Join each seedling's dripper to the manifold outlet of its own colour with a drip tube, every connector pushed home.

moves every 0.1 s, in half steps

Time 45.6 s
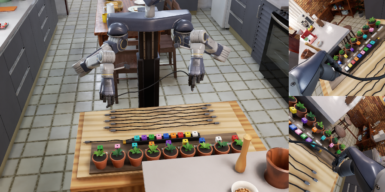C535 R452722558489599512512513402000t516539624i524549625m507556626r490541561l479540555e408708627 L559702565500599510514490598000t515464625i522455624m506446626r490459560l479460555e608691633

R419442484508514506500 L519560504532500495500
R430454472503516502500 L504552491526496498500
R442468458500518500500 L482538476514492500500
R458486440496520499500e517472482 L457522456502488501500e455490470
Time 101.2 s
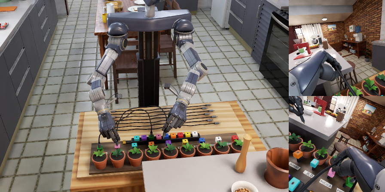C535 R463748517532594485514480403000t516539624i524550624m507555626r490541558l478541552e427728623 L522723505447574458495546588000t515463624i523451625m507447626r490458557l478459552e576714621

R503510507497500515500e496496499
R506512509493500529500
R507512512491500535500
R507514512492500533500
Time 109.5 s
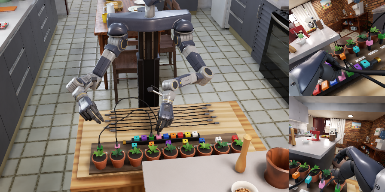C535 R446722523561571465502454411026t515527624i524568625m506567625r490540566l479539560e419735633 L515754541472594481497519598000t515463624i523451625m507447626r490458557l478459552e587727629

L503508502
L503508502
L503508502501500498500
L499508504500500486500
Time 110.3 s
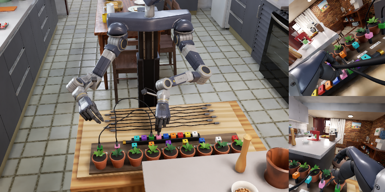C535 R445722523561571464502454411026t515527624i524568625m506567625r490540566l479539560e419735633 L515755542494597478502523597000t516460624i523452625m507444627r490458557l478459552e583722626

hold
hold
hold
L503510502
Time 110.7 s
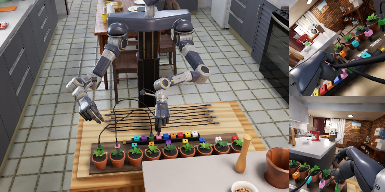C535 R446722523561571465502454411026t515527624i524568625m506567625r490540566l479539560e419735633 L516755542498597477503524597000t517460624i523452625m507444627r490458557l478459552e583722625

L503510502
hold
Lt499493498i499503499
L506510502t499492498m499509496r500499499
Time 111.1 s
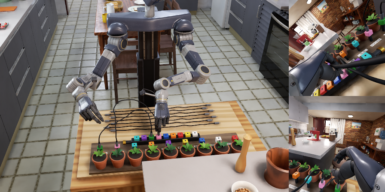C535 R445722523561571465502454411026t515527624i524568625m506567625r490540566l479539560e419735633 L516755542498597477503523597000t517460624i523452625m507444627r490458557l478459552e582722625

L506512502l500499499
L506518502
L507522500t500492497
L506528502
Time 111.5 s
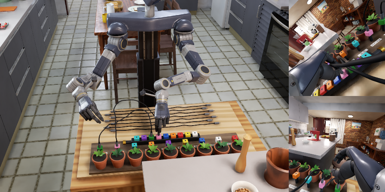C535 R445722524561570464502453411026t515527624i524568625m506567625r490540566l479539560e419735633 L516756542498597476503524597000t516459624i523450625m507444627r490457557l478458551e582722626

L506534502
L506536502
L506536502
L505536503
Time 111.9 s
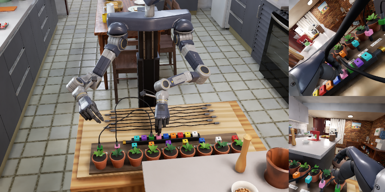C535 R445722524561570464502453412026t515527624i524568625m506567625r490540566l479539560e420735632 L516756542497597475504525597000t517457623i524449626m507443627r490457557l478458551e582723626

hold
hold
hold
hold
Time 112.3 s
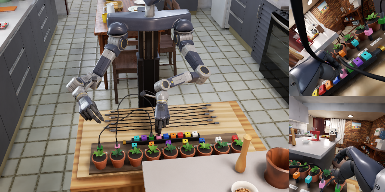C535 R446722524561570464502453412026t515527624i524568625m506567625r490540566l479539560e420735632 L516757542497597476504524597000t517458623i524449626m506443627r490457557l478458551e582723626

hold
hold
L506524502
L506518502
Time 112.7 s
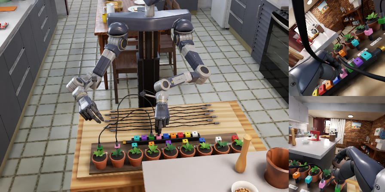C535 R446722524561570464502454411026t515527624i524568625m506567625r490540566l479539560e420735632 L516757542497597476504524597000t517458623i524449626m506443627r490457557l478458551e582723626

L503510502503500499500
L502500504500500500500t499495498i499504498m500508497r500500499
L502496504t500498499i500501499m500502499r500500499
R502498504 L502494504t500499500i500499501m500499500r500500501
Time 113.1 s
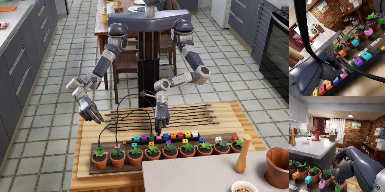C535 R446722523561571465502454411026t515527624i524568625m506567625r490540566l479539560e419735632 L516757542498597476504524597000t517459623i524450625m507444627r490457556l478458551e583723626

L505492503t500501500i500497501m500497500r500500501
L511492502t500499500i500499500m500499500
L521490502t500501500i500498500m500498500e513492502
L528484502t500503500i500497500m500497500e521488502
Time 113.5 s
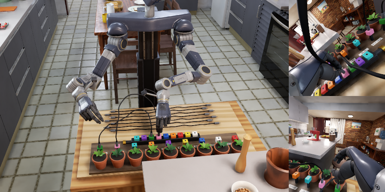C535 R445722523561571465502454411026t515527624i524568625m506567625r490540566l479539560e419735633 L518755542497597476504524597002t517460624i524445626m507441627r490457557l478458551e584723626

L532470500503500499500t499515500i500484499m500489499r500501502l500500502
L532460500507500500500t499506500i499492498m500499499r500500503l500500503
L522444500511500502500t499511501i499488498m500494499r500500504l500501504
L514434500513500502500t499506501i500496500m500497499r500500504l501503504
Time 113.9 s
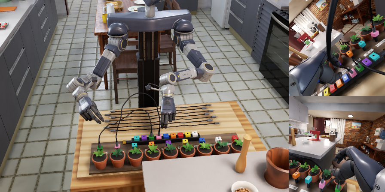C535 R446722523561571465502454411026t515527624i524568625m506567625r490540566l479539560e419735633 L523745542497598482503518598024t516472624i523432624m507434626r490458561l478459555e587718625

L512426501510500500500t499514500i500490500m500488499l501503504
L512422501504500501500t500504500i500498501m500496500l501501503e500450486
L512424501t500510500i500492500m500491500r500500502
L513430502t500503500i500497500m499496500l500500502
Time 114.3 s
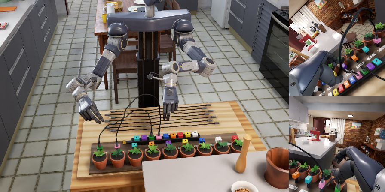C535 R446722523561571465502454411026t515527624i524568625m506567625r490540566l479539560e419735633 L526729542496599486503515599043t515483624i524425625m507425625r490458564l479461558e587708623

L509450504t500506500i500493500m499493500
L505470503m500496500r500501501
L503486502
hold
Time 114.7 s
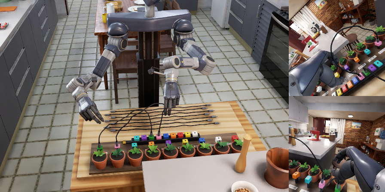C535 R446722523561571465502454411026t515527624i524568625m506567625r490540566l479539560e419735633 L526723542496599486503515599051t515486624i524420625m506420625r490459565l478461560e587704622

Lr500501501
hold
hold
hold
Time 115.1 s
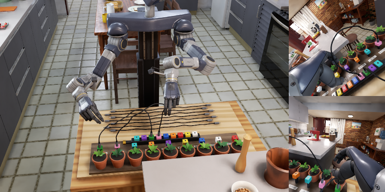C535 R446722523561571465502454411026t515527624i524568625m506567625r490540566l479539560e419735633 L526723542496599486503515599052t515487624i524420625m507420625r490460566l478461560e587705622

hold
hold
R504496519501500503500e490500508 L498498511
R505492539502498504500 L495500521
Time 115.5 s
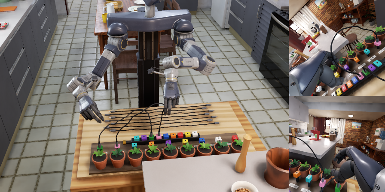C535 R446722525560572465503454411026t515527624i524568625m506567625r490540566l479539560e418735634 L526724543496599486503515599052t515487624i524420625m507420625r490460566l478461560e587705622

R502488569504496508500 L491500535
R503484592505496513500 L485500548
R507482604504496515500 L482502555
R508482609507494514500 L484504559e509502504
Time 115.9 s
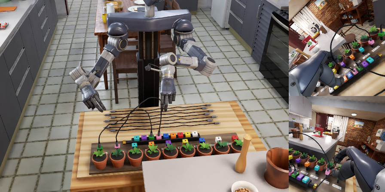C535 R446719545555578469509457410026t515527624i524568625m506567625r490540566l479539560e415740642 L522724553496599485503515599052t515487624i524420625m507420625r490460566l478461560e589707623

R506484608507494514500 L496502555e511504505
R506484608507494514500 L512498549e518508510
R508484609507494514500e477504537 L536498544503500499500e535510519
R512484607506494516500 L556496538t500499500i500501500
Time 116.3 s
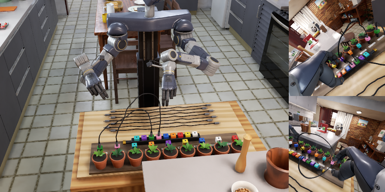C535 R447717568546585474517463409026t515527624i524568625m506567625r490540566l479539560e411744652 L527724563497599486503514599052t515487624i524420625m507420625r490460566l478461560e594708626

R525490595508494517500 L568500535
R544500578509494516500 L576506530
R571512556509492516500 L578520524503498499500t500495500i500502500m500503500l501500499e553526546
R591522537509492516500 L579532520t500497500i500503500m500504500l501500500e554524552
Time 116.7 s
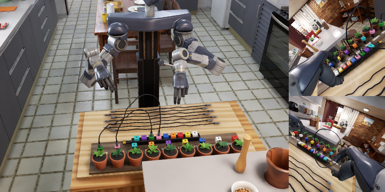C535 R458718583537591481525471408026t515527624i524568625m506567625r490540566l479539560e409744655 L543727569497599487502513599047t515484624i524421625m506421625r490460566l479461559e606713634

R601528530506494516500 L580540518506496499500t500497500i500502500m500502500
R603528529506496516500 L581542516506496499500t500493499i500504500m500504499r500500498l500499498
R603528529506494516500e519482450 L581542516506496499500t500499500i500501500m500501500r499500500l500499500
R602528528506494516500e525476442 L581544516506496499500t500496500i500503500m500503500r500500499l500500499
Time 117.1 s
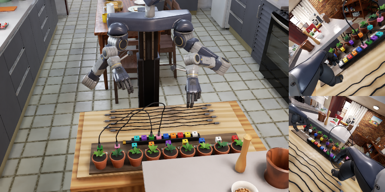C535 R480725589526596486532478408026t515527624i524568625m506567625r490540566l479539560e413742646 L560737572498600491499509600040t515480624i524424625m506424625r490460565l479460559e616720647

R602528528507494514500e535474434 L580544518t500499500i500503500m500503500r500500501l500500501
R601530525507494514500e547474431 L578544517503496499500t500498500i500502500m500501500
R598536516504496515500e556476436 L579544515506496499500t500494499i500503499m500503499r500500499l500500499
R593542505505496513500 L581544516506496499500t500497500i500505500m500505500r500500501l500500501
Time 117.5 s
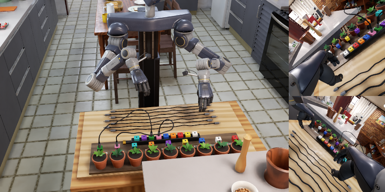C535 R502732593515599492537487408026t515527624i524568625m506567625r490540566l479539560e423737631 L578746575498600494497506600032t515476624i524428625m506428625r490460565l479461559e622727661

R582552486505496511500 L578544517504496498500t500497500r500500501l500500501
R574560470503498509500 L578546517504496498500t500498501i500504501m500504501e510518553
R569566460502498508500 L579544515504496498500t500497500i500504500m500504500e509512550
R566568456503496507500 L579542515506496499500t500497500i500505500m500505500e506512545
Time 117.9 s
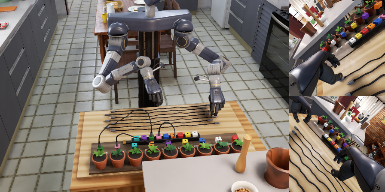C535 R518746587507600495540493408026t515527624i524568625m506567625r490540566l479539560e435736625 L596757579500600497494503600024t515473624i524434626m506434625r490460566l478461560e624731673

R564566456503496507500 L572540515506496499500i500502500m500501500e501512537
R557560459501498506500 L563536514t500494499i500503499m500502499r500500498l501500498e501510530
R540544469501500503500 L545526512501498498500t499500500i500501500m500501500r500501500l501500500
R524526482500500500500 L526514508501498498500t500497499i500503499m500503499r500500499l500500499
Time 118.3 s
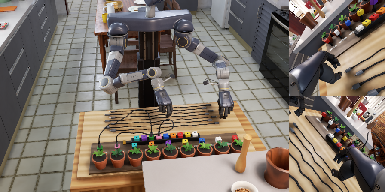C535 R529758579503600497541496409026t515527624i524568625m506567625r490540566l479539560e444736622 L608764581500600500492500600018t515470624i524437625m506436625r490460565l479461559e624734681

R508510491 L509504504t500500501i500501500m500501500r500500501l500500501
Lt500498500
Lt500500501m500500501
hold
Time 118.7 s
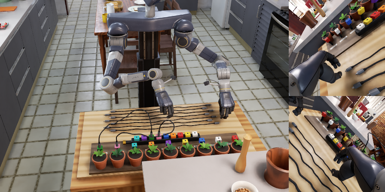C535 R530759578504600497541496409026t515527624i524568625m506567625r490540566l479539560e445736622 L609764581500600500492500600016t515469624i524438625m506437625r490460566l479461560e624734681

hold
R499500502
hold
L494496501
hold
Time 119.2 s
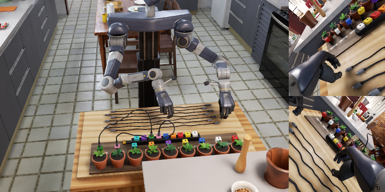C535 R530759578504600497541496409026t515527624i524568625m506567625r490540566l479539560e445736622 L609764581500600500492500600016t515469625i524438625m506437625r490460566l479461560e624734681

hold
hold
hold
L494506501
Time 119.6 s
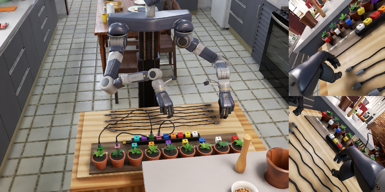C535 R530759578504600497541496409026t515527624i524568625m506567625r490540566l479539560e445736622 L609764581500600500492500600016t515469625i524438625m506437625r490460566l479461560e624734681

L487514501
L480526501500502500500
L476534500
L480536501500502500500
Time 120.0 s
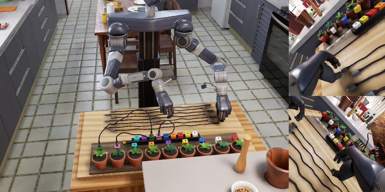C535 R530759578504600497541496409026t515527624i524568625m506567625r490540566l479539560e445736622 L605771581500600500493500600016t515469625i524438625m506437625r490460566l479461560e622737681

L484530502
L492524502
L496518502
L499512502
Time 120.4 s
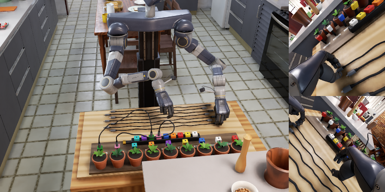C535 R530759578504600497541496409026t515527624i524568625m506567625r490540566l479539560e445736622 L604776581500600500493500600016t515469625i524438625m506437625r490460566l479461560e620740682

L499506502e503496499
hold
hold
hold
Lt500494500i500504501m500505500
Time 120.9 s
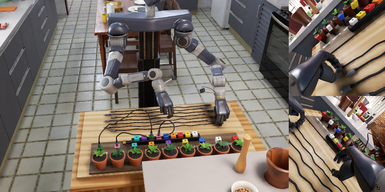C535 R530759578504600497541496409026t515527624i524568625m506567625r490540566l479539560e445736622 L604777581500600500493500600016t515469625i524438625m506438626r490460566l479461560e620739682

hold
Lt500494500i500505500m500506500
Lt500497499i500503499m500502499
L498500503t501491497i499505498m500504498r500500499l500500499
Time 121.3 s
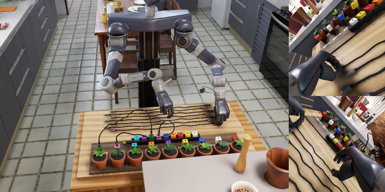C535 R530759578504600497541496409026t515527624i524568625m506567625r490540566l479539560e445736622 L604777581500600500493500600009t515466625i524441626m507441626r490460566l479461560e620739682

Lt501484494i499507497m499506496r500500497l500500497
Lt502481493i498509497m499508496l501500497
Lr500500497
Lr500500497l501499498
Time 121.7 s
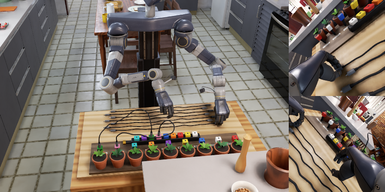C535 R530759578504600497541496409026t515527624i524568625m506567625r490540566l479539560e445736622 L604777581500600500493500600007t515464624i524442626m506442625r490460563l479461557e620740682

Lr500500497l500500498
Lr500500497l500500498
Lr500500497l500500498
hold
Lr500499498l500499498
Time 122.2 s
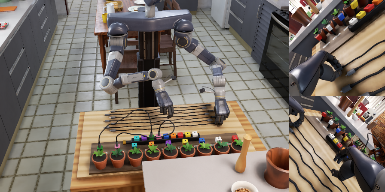C535 R530759578504600497541496409026t515527624i524568625m506567625r490540566l479539560e445736622 L604777581500600500493500600007t515464624i524442626m506442625r490460558l479460553e620740682

hold
L497494501
L497484501r499499499l500499499
L497466501497502501500
L495444497493504503500
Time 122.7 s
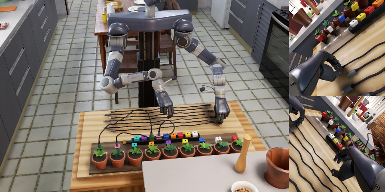C535 R530759578504600497541496409026t515527624i524568625m506567625r490540566l479539560e445736622 L604773581500600499494501600007t515464624i524442626m506442625r490459557l478458552e621739682

L493422493488508507500r500499499l500500499
L490406490483510510500e516474494
L489398488480512511500e516474494
L488398485478514511500e513476492
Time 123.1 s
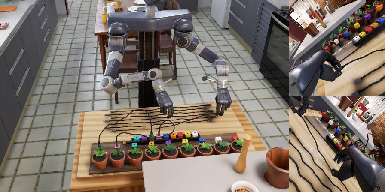C535 R530759578504600497541496409026t515527624i524568625m506567625r490540566l479539560e445736622 L602757578494599490499510600007t515464624i524442626m506442625r490458556l478458551e624734681

L485398483477514513500e511478491
L487396484477514513500e511480488
L487396484477514513500e510480482
L487398484477514513500e508480481
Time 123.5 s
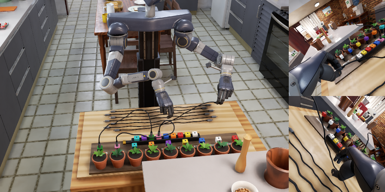C535 R530759578504600497541496409026t515527624i524568625m506567625r490540566l479539560e445736622 L599732573482594473509529595007t515464624i524442626m506442625r490458556l478458551e627729678

L487396487478512511500e507478478
L487396491480510511500e507474476
L487396494482510512500e506470473
L486396495483510510500e508466474
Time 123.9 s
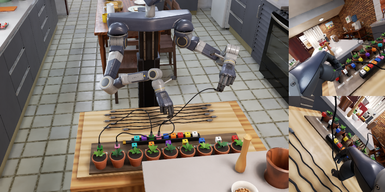C535 R530759578504600497541495409026t515527624i524568625m506567625r490540566l479539560e445736622 L596709570471587461514544589007t515464624i524442626m506442625r490458556l478458551e628723674

L485396497484510509500e508464474
L487396498484510509500e505464472
L486396500484508509500e503462471
L486396500484508509500e501460470
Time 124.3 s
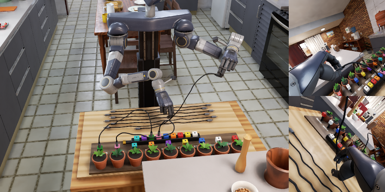C535 R530759578504600497541495409026t515527624i524568625m506567625r490540566l479539560e445736622 L593686569463580453517555582007t515464624i524442626m506442625r490458556l478458551e630714668

L487396498484508509500e500458468
L485396497484510509500e496456466
L485398497484508509500e494458467
L487400498486508507500e490456464
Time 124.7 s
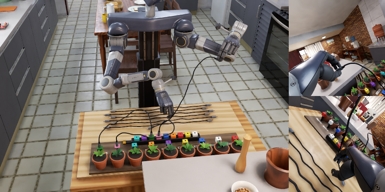C535 R530759578504600497541496409026t515527624i524568625m506567625r490540566l479539560e445736622 L591666568455573448518564575007t515464624i524442626m506442625r490458556l478458551e629704661

L488410499488506507500e491454470
L488424499491504506500e493456478
L490444500493502503500
L493466503
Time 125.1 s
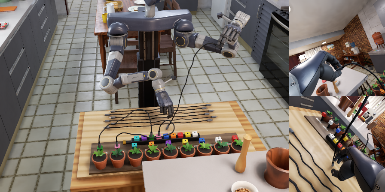C535 R530759578504600497541495409026t515527624i524568625m506567625r490540566l479539560e445736622 L588647567450567445518571568007t515464624i523442626m506442625r490458556l478458551e628695656

L494484501
hold
hold
L498498503
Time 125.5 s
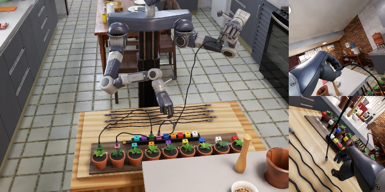C535 R530759578504600497541496409026t515527624i524568625m506567625r490540566l479539560e445736622 L588645566450566444518571568007t515464624i523442626m506442625r490458556l478458551e628694655

hold
hold
hold
L495500504
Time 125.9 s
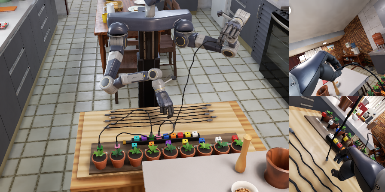C535 R530759578504600497541496409026t515527624i524568625m506567625r490540566l479539560e445736622 L588645567450566444518571568007t515464624i523442626m506442625r490458556l478458551e628694655

hold
hold
L498498503
hold
